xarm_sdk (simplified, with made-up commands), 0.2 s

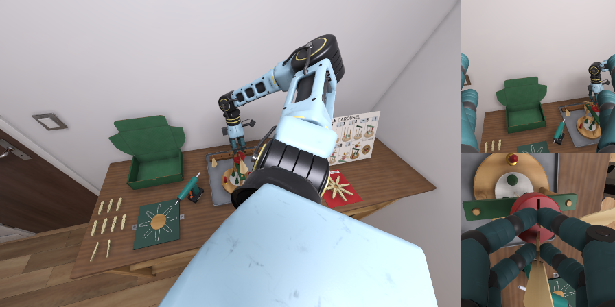R 278 -510 272, -26 14 -95, -61 74 28, 0, tips 19 -7 130, 19 6 130, -19 8 131, -19 -8 131. L 349 134 830, 47 -88 -7, -88 -47 -1, 112, tips 19 66 131, 19 -66 131, -19 -66 131, -19 66 131. Base. Head -63 49. Camera 89 -71 799, 30 -58 -76, -89 -46 0
right.set_servo_cartesian([277.5, -510.0, 271.7, 163.8, -6.3, -138.4])
right.set_gripper_position(0)
right.move_thumb(18.7, -7.3, 130.1)
right.move_index(18.6, 5.8, 130.3)
right.move_middle(-18.6, 7.7, 130.7)
right.move_ring(-18.6, -8.0, 130.7)
left.set_servo_cartesian([349.3, 133.7, 829.8, -174.3, -85.9, -67.3])
left.set_gripper_position(850)
left.move_thumb(18.6, 66.1, 131.0)
left.move_index(18.6, -66.1, 131.0)
left.move_middle(-18.6, -66.1, 131.0)
left.move_ring(-18.6, 66.1, 131.0)
base.move(0.0, 0.0, 0.0)
head.move(-62.5, 49.1)

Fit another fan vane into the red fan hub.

right.set_servo_cartesian([270.5, -505.1, 273.2, 176.3, -6.5, -139.8])
right.move_thumb(18.7, -5.8, 129.8)
right.move_index(18.6, 1.6, 129.0)
right.move_middle(-18.6, 3.1, 128.6)
right.move_ring(-18.6, -3.4, 128.6)
left.set_servo_cartesian([348.8, 134.8, 829.8, -175.5, -85.9, -66.2])
base.move(0.0, 0.1, 0.0)
